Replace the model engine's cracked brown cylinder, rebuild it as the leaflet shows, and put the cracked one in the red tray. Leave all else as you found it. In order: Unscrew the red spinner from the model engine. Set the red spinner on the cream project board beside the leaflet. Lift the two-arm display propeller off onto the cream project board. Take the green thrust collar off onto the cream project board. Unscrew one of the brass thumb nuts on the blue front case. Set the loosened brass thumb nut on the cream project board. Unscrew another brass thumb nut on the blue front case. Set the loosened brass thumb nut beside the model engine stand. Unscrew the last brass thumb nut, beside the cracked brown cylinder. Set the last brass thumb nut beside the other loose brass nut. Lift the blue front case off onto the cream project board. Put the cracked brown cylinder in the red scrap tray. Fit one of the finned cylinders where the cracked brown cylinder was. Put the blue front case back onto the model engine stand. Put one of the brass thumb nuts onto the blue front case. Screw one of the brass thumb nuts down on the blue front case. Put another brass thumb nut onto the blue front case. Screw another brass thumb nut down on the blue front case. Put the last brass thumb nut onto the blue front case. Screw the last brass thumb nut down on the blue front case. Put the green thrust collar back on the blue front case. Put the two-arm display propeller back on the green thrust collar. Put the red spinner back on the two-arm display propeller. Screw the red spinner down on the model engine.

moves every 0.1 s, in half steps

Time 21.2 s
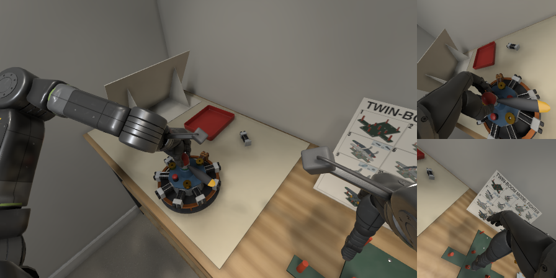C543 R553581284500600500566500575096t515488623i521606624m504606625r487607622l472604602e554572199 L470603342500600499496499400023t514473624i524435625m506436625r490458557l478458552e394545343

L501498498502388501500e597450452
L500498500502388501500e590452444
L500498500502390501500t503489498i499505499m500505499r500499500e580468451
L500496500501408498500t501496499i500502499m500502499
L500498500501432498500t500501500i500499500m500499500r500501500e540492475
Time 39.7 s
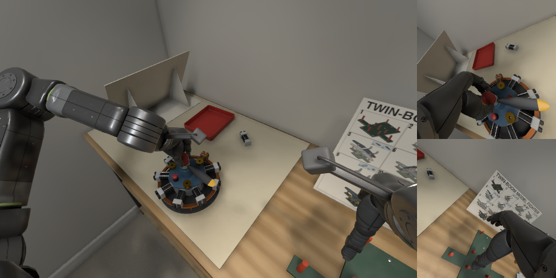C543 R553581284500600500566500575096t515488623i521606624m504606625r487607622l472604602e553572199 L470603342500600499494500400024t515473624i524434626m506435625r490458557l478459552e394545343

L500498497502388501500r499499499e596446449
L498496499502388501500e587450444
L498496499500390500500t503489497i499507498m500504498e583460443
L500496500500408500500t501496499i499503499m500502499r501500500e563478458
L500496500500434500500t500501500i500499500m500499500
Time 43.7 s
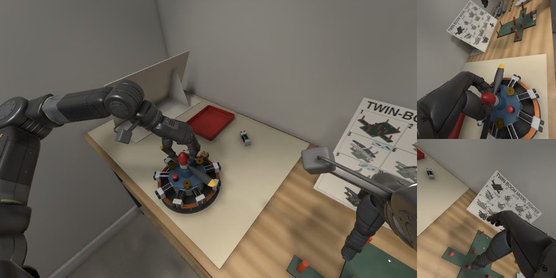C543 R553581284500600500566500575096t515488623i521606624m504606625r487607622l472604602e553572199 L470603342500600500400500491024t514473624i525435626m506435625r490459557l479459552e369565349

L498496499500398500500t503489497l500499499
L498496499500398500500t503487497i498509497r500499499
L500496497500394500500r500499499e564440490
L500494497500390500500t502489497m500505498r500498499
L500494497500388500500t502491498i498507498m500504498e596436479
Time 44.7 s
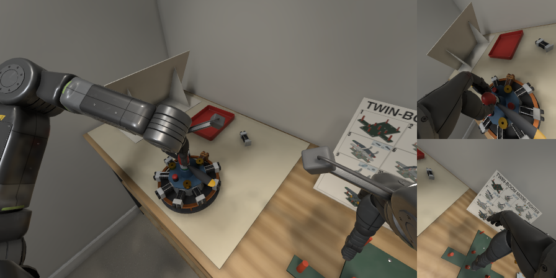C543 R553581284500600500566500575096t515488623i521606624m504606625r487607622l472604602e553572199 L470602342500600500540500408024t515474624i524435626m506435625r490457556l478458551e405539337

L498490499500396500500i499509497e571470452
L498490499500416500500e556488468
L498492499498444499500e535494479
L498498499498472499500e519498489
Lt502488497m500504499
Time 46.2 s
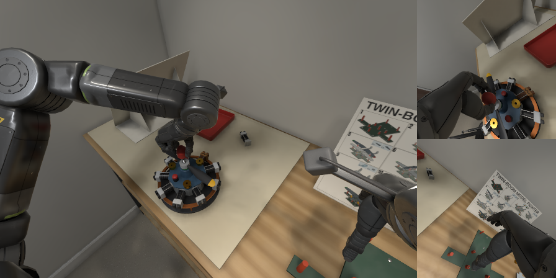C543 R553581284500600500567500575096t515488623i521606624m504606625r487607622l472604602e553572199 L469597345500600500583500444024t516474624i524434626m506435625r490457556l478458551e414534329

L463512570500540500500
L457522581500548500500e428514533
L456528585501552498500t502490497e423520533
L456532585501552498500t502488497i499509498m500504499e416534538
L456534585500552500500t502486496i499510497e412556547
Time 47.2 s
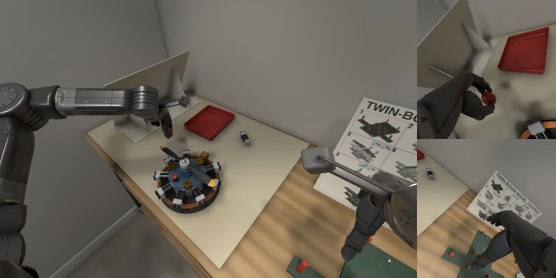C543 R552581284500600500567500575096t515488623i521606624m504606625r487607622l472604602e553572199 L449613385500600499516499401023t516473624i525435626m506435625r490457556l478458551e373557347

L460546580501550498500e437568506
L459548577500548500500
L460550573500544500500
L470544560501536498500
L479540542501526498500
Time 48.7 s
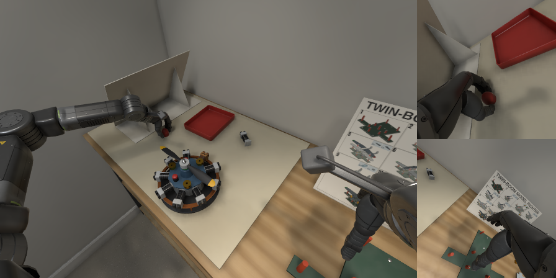C543 R552581284500600500567500575096t515488623i521606624m504606625r487607622l472604602e553572199 L437634410500600500466500406029t515476624i525432626m506432625r490457556l478458551e360574348

Lt500510500i499486499m500489500r500501504l500501503
Lt500507500i499487499m500491501r500503504l501503504
Li499495500r500501505l501501505
Li500501500r500500504
Lr500500504l500500503
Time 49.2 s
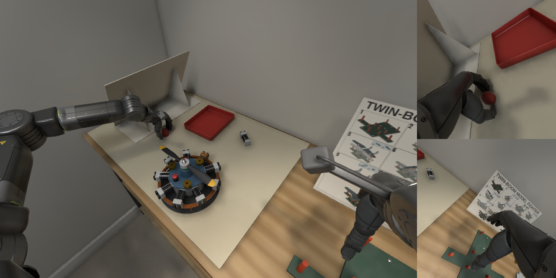C543 R552581284500600500567500575096t515488623i521606624m504606625r487607622l472604602e553572199 L437634410500600500466500406050t515485624i524419625m506422625r490459562l479461557e360574348

Li500502500r500500502
Lr500500502l500500502
L500498497500502500500r500500502
hold
hold
Lm500499500
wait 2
L502496497
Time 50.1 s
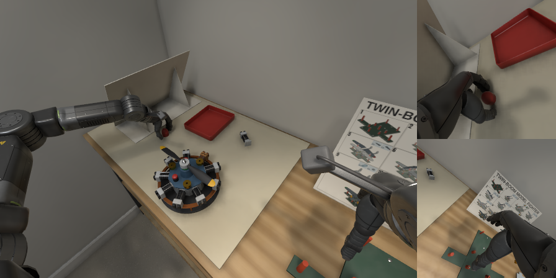C543 R552581284500600500567500575096t515488623i521606624m504606625r487607622l472604602e553572199 L437634410500600500465500406049t515485624i524421625m506421625r490460566l478461560e359574348

hold
hold
hold
L498486499
L498470499
L500450497
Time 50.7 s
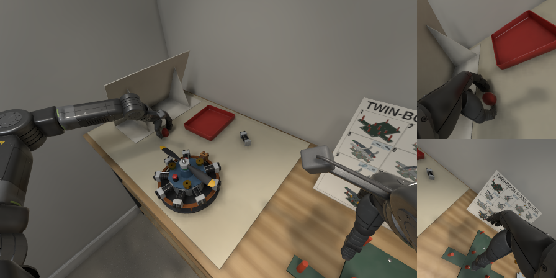C543 R552581284500600500567500575096t515488623i521606624m504606625r487607622l472604602e553572199 L437632410500600500465500406049t515485624i524421625m506421625r490460566l478461560e359574347

L499436494t500497500i500503500m500503500e501478496
L505434484500502500500t500495500i500505500m500505500e498474493
L514436470500504500500i500505500m500505500
L527444443500508500500t500496500i500502500m500502500r500500499
L539444419500512500500t500499500i500501500m500501500r500501500
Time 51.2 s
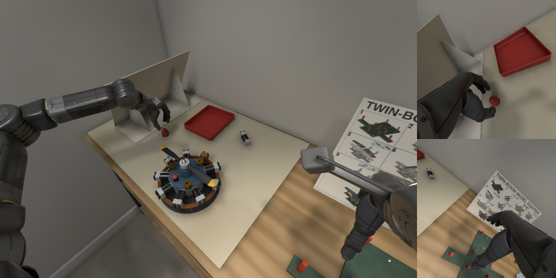C543 R552581284500600500567500575096t515488623i521606624m504606625r487607622l472604602e553572199 L440617404500600500463500407040t515480624i524426625m506426625r490460566l478461560e359569346

L548446400500516500500t500497500i500502500m500502500r500500499
L550450394500518500500t499500500i500501500m500501500r500500501e511472496
L553456391500518500500e520468498
L551462390499518502500e522464497
L552466388499518502500
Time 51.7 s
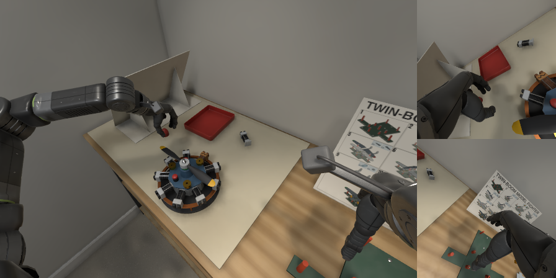C543 R552581284500600500567500575096t515488623i521606624m504606625r487607622l472604602e553572199 L453605378500600501449501414038t515480624i524427625m506427625r490460567l478461560e361562345

L554468387500518500500
L554470387498518499500
L553474391498518499500e547460496
L547480402498516499500
L540486414500514500500
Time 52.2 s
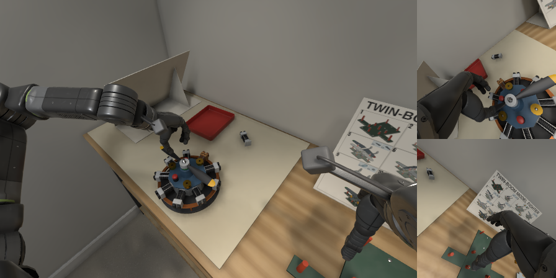C543 R553581284500600500566500575096t515488623i521606624m504606625r487607622l472604602e553572199 L466599350500600501437501423038t515480624i524427625m506427625r490460567l478461560e372553344

L526496441500510500500
L514502466500506500500
L505504484
hold
hold
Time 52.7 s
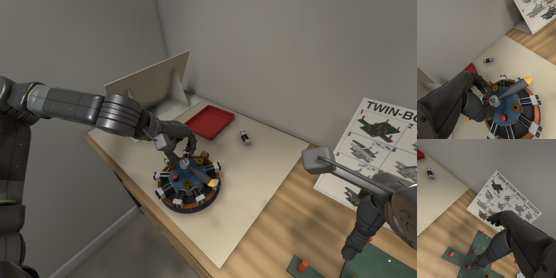C543 R553581284500600500566500575096t515488623i521606624m504606625r487607622l472604602e553572199 L471599342500600501433501426038t515480624i524427625m506427625r490460567l478461560e377550344

hold
hold
hold
L499498502
hold
L497498500
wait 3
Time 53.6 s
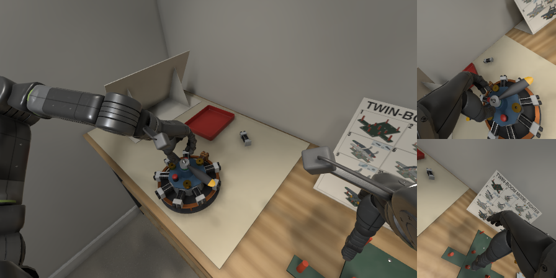C543 R553581284500600500567500575096t515488623i521606624m504606625r487607622l472604602e553572199 L470599342500600500433500426038t515480624i524427625m506427625r490460567l478461560e376551344

L498508499
L498518499
L498530499
L498534499
L498528499e503504502
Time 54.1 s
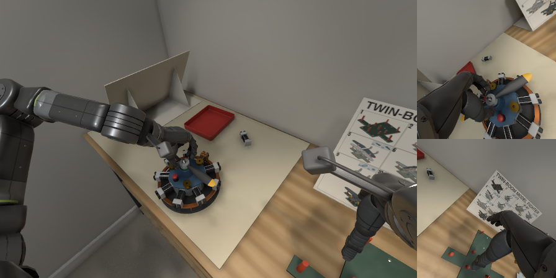C543 R553581284500600500567500575096t515488623i521606624m504606625r487607622l472604602e553572199 L470606342500600500433500426038t515480624i524427625m506427625r490460567l478461560e377553346

L498518499
L500506497500500500500
hold
hold
Lt500497500i500503500m500503500
Lt500495500i500505500m500505500
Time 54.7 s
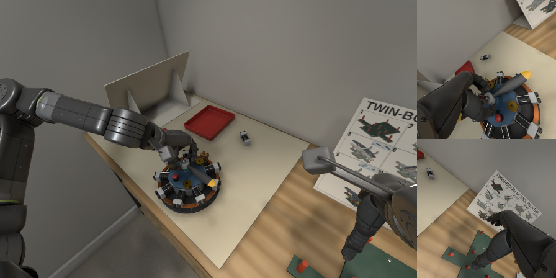C543 R553581284500600500567500575096t515488623i521606624m504606625r487607622l472604602e553572199 L470607342500600500433500426035t515478624i524429625m506429625r490460567l478461560e377553346

Li500505500m500505500
Lt500495500i500505500m500505500
Lt500496500i500505500m500505500
Lt500496500i500505500m500505500
Lt500501500i500506500m500501500
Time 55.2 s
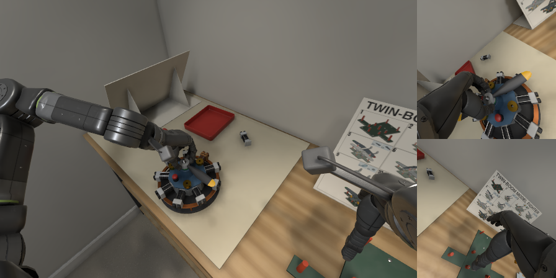C543 R553581284500600500567500575096t515488623i521606624m504606625r487607622l472604602e553572199 L470607342500600500433500426024t515474625i524435626m506435626r490460567l478461560e377553346

Lt501494498i499502499m500502498r500500499
Lt501488497i499503499m500504498r500500497l501500498
Lt501485496i499504498m500506498
Lt501489498m500505499r500500497l501500497
Lt501490498r500500497
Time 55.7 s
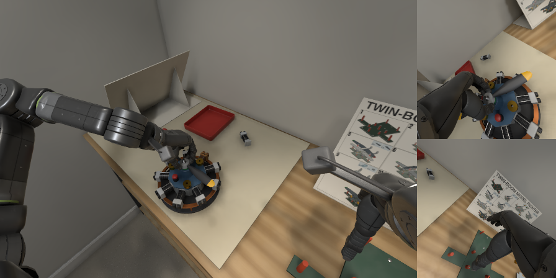C543 R553581284500600500567500575096t515488623i521606624m504606625r487607622l472604602e553572199 L470607342500600500433500426023t515473624i524436625m506435626r490460563l479461557e377553346

Lr500500497l500500498
Li499504499r500500497l500500498
hold
Lr500500497l500499498
L498492499
L498480499r500499498l500499498
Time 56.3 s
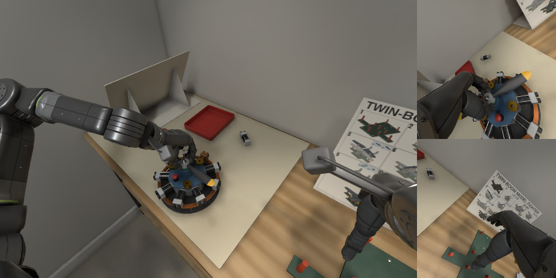C543 R553581284500600500567500575096t515488623i521606624m504606625r487607622l472604602e553572199 L470607342500600500433500426023t515473624i524436625m506435626r490460558l479460553e377553346

L498464499
L497448500
L500446510r499499499l500499498
L502458527
L505480552
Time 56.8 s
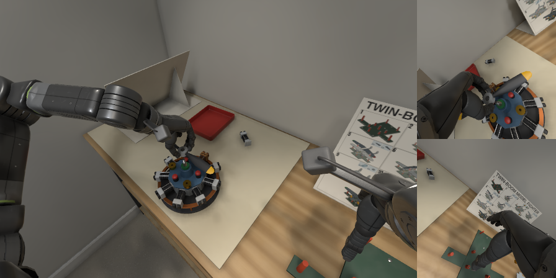C543 R553581284500600500566500575096t515488623i521606624m504606625r487607622l472604602e553572199 L471596346500600500433500426023t515473624i524436625m506435626r490459557l478458551e376550344

L508500580r500499499e497516508
L509520601e501524511
L510534610e506530515
L509552609t501488497i499505498m499507497r500499499e511538519
L508568603t501487496i499506498e515542520
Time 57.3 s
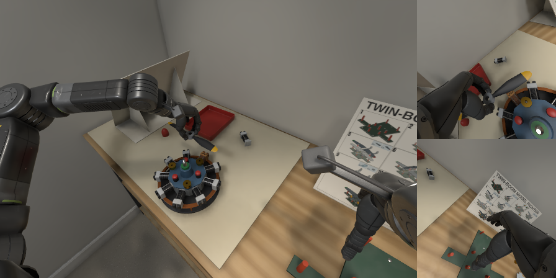C543 R553581284500600500566500575096t515488623i521606624m504606625r487607622l472604602e553572199 L474604372500600500433499426022t515473624i523436625m506435625r490457556l478458551e377557347

L508584590t501486496e516542518
L507594572e522542517
L505594552e520542516
L504584531e513536513
L502566514e509526507
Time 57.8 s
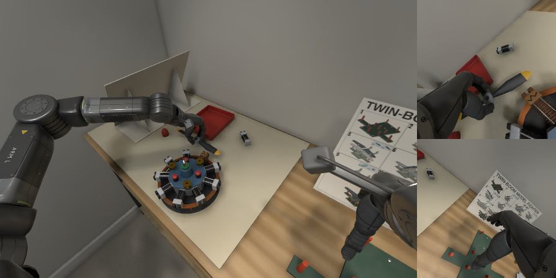C543 R553581284500600500567500575096t515488623i521606624m504606625r487607622l472604602e553572199 L475627387500600500433500426022t515472624i523436625m506435625r490457556l478458550e381567351

L500550503t501489497i500505499m500506498
L498532499t500491498i500504499m500505498
L500520497
L498510499t500495499i499502499m500503499
Lt500499500i499500500m500501500
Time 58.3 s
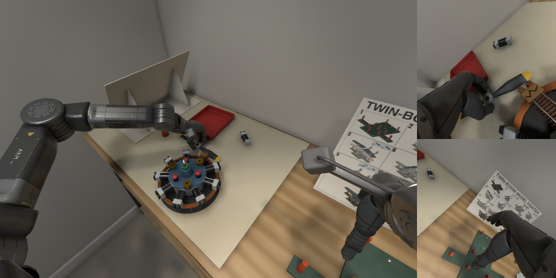C543 R553581284500600500567500575096t515488623i521606624m504606625r487607622l472604602e553572199 L475634387500600500433500426023t515473624i524435625m506435625r490457556l478458550e382570352

Lt500501500i500499500m500499500
Lt500501500i500498500m500498500
Lt500502500i500498500m500498500
Lt500502500i500497500m500497500
Lt501509500i500491500m500491500r500501504l500501503
Lt501511500i500491500m500491500r500501503
Lt501511500r500502506l501502506
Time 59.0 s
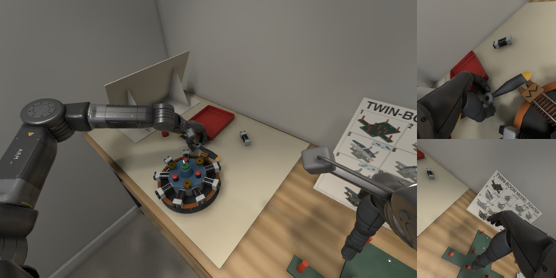C543 R553581284500600500567500575096t515488623i521606624m504606625r487607622l472604602e553572199 L475634387500600500433500426037t515479624i524428625m506427625r490458558l478459552e382570352

Lt500503500i500497500r500501504l500501503
Lt500499500m501499500r500500504
Lr500500503l500500502
Lt500498500
Lr500500502
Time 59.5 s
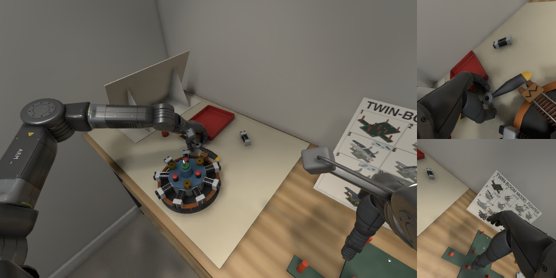C543 R553581284500600500566500575096t515488623i521606624m504606625r487607622l472604602e553572199 L475634387500600500433500426045t516484624i524423625m507423625r490459565l478460558e382570352

Lr500500502l501500502
Lr500501501
hold
L500496497
L500488497
L500476497
L498458496500502500500
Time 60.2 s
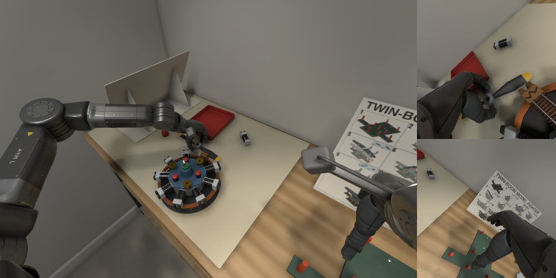C543 R553581284500600500567500575096t515488623i521606624m504606625r487607622l472604602e553572199 L475632387500600500433500426045t516483624i524423625m507423625r490460566l479460559e382570352

L496442489500504500500t499497500i500502500m500503500
L496432469500508500500t499495500i500504500m500505500
L495428448500514500500i500504500e479468488
L490430429500522500500t500496499i500501500m500502499
L489430414500526500500t500499500i500501500m500501500
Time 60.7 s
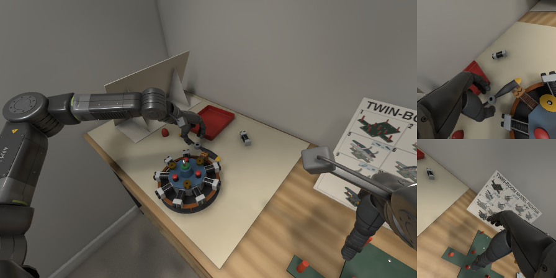C543 R553581284500600500566500575096t515488623i521606624m504606625r487607622l472604602e553572199 L474616378500600500426501433036t515479624i524427625m507428625r490460566l479460559e377563350

L489436407499528502500t500497500i500501500m500502500
L490440403499530502500t501492499i500504499m500504499r500499498l500500498
L490446403500530500500t500501500i500501500m500499500r500500501l500501500
L487452403498528499500r500500501e481480488
L489462414498526499500m500498501
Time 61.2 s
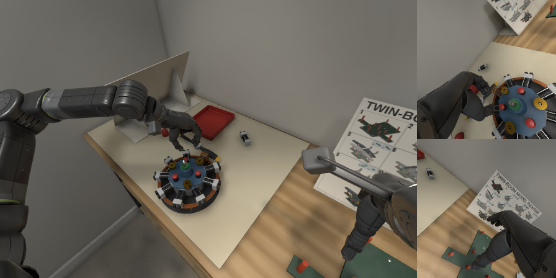C543 R553581284500600500567500575096t515488623i521606624m504606625r487607622l472604602e553572199 L472603356500600501413501451031t515475624i524429625m507429625r490460566l479461559e371559347

L491472427499522502500l500500501
L494486449499516502500
L496498469500510500500
L498502486
L498500493
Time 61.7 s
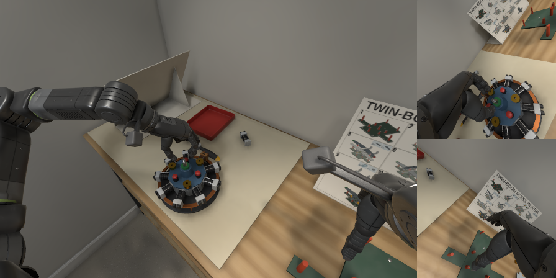C543 R553581284500600500567500575096t515488623i521606624m504606625r487607622l472604602e553572199 L470599342500600501406500465035t515478624i524428625m507428625r490460566l479461560e370558346

hold
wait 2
L500506500
L500516500
L498530499
L497538500
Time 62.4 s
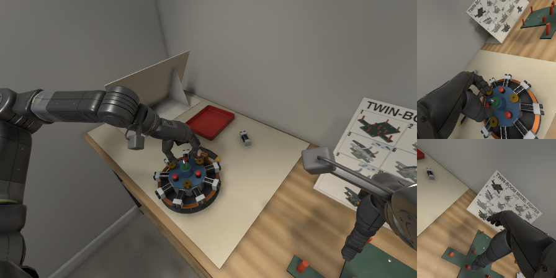C543 R553581284500600500566500575096t515488623i521606624m504606625r487607622l472604602e553572199 L471601342500600500406500465035t515478624i524428625m507428625r490460566l479461560e370559347

L498538499
L498532499
L498520499500500500500
L498512499
L500504497
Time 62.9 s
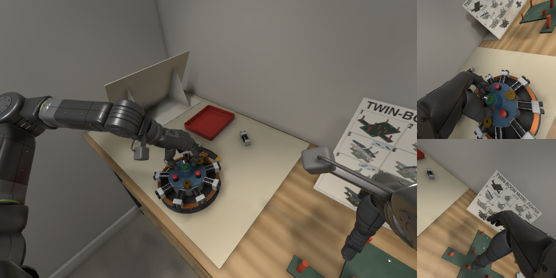C543 R553581284500600500567500575096t515488623i521606624m504606625r487607622l472604602e553572199 L470610342500600500407500465035t515478624i524428625m507428625r490460566l479461560e369562348

hold
hold
Lt500497500i500502500m500503500
Lt500495500i500504500m500505500
Lm500505500
Lt500496500i500504500m500505500
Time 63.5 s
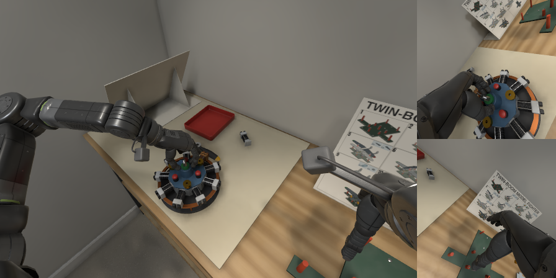C543 R553581284500600500567500575096t515488623i521606624m504606625r487607622l472604602e553572199 L471610342500600500407500465027t515475624i524432625m507433625r490460566l479461560e370562348

Lt500496500i500504500m500505500
Lt500499500i500504500m500501500
Lt500502500i500504500
Li500504500
Li500504500
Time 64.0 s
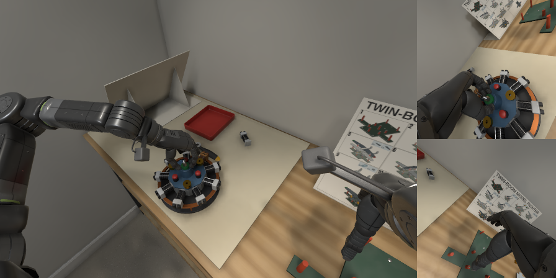C543 R553581284500600500567500575096t515488623i521606624m504606625r487607622l472604602e553572199 L471610342500600500407500465024t515475624i524438625m507434626r490460566l479461560e370562348

Li500505500
Li500505500
Li500506500
Lt500498500i500502499m500501499
Lt501493499i499504498m499504499r500500499l500500499
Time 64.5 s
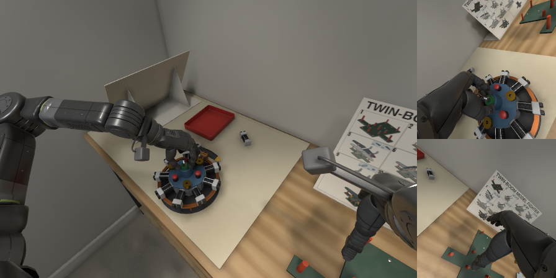C543 R553581284500600500567500575096t515488623i521606624m504606625r487607622l472604602e553572199 L471610342500600500407500465022t515474624i524440626m507435625r490460566l479461560e370562348

Lt501487497i498506497m499506498r500500497l501500497
Lt501486496i498508497m500507497
Li498509497r500500497l501499497
Lm500508497r500500497l501499497
Lr500500497
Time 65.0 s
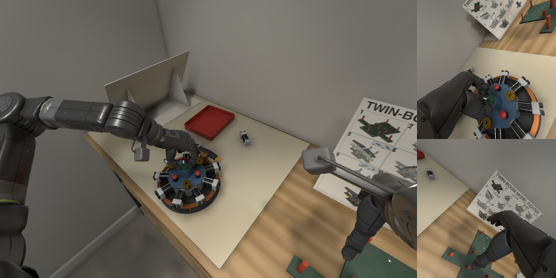C543 R553581284500600500567500575096t515488623i521606624m504606625r487607622l472604602e553572199 L471610342500600500406500465019t515472624i524440625m506436625r490460562l479460555e370562348

Lr500500497l500500498
hold
Lt501487497r500499497l500500498
L497494500
L497484500e501488496
L497466500r499499498l500499499
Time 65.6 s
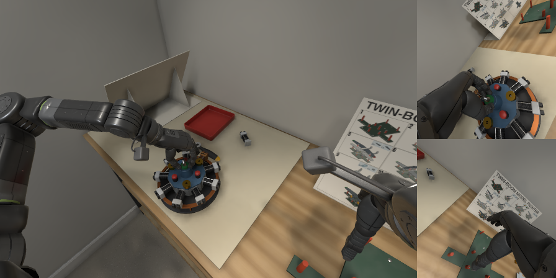C543 R553581284500600500567500575096t515488623i521606624m504606625r487607622l472604602e553572199 L470609342500600500406500465018t515472624i524441625m506438624r491459558l479460552e369562348

L498446499t500487497m500505499
L500440503
L500452510r500498499l500499499
L501474524
L502498545
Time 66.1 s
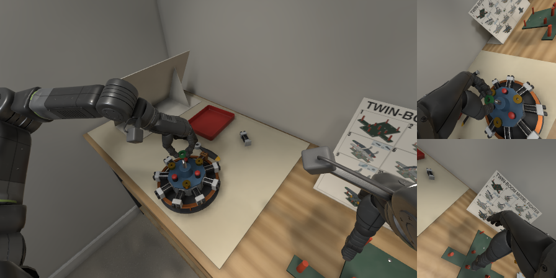C543 R553581284500600500566500575096t515488623i521606624m504606625r487607622l472604602e553572199 L471598345500600500407500465018t514472624i524441625m506438625r490457556l478459551e370558346

L505520568
L506536586e505522509
L507550597e510522510
L508560600
L509566599
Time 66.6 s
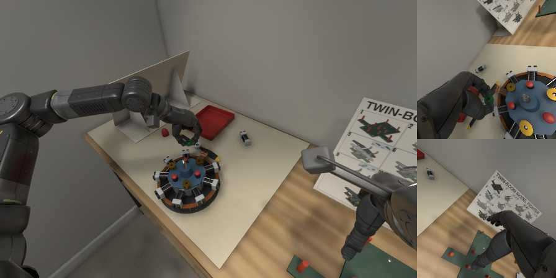C543 R553581284500600500566500575096t515488623i521606624m504606625r487607622l472604602e553572199 L473608366500600500406500465017t514472624i524441625m506438625r490457556l478458551e372564349

L508570596
L508568583
L506564566
L504550544
L500536526
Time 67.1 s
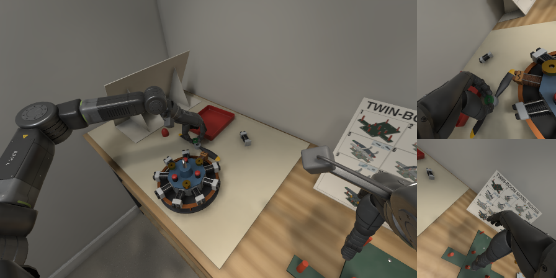C543 R553581284500600500567500575096t515488623i521606624m504606625r487607622l472604602e553572199 L474624385500600500406500465017t514472624i524441625m506438625r490457556l478458551e378573352

L500518510
hold
L501500498500500500500
L500498497
hold
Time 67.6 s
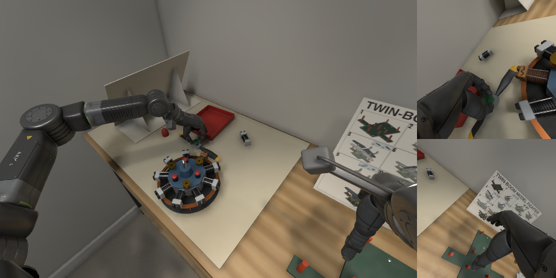C543 R553581284500600500567500575096t515488623i521606624m504606625r487607622l472604602e553572199 L475628388500600500406500465017t514472624i524441625m506438625r490457556l478458551e379574353

hold
hold
Lt502487497i499507498m499506497
L500496497e506490499
Le506490499
hold
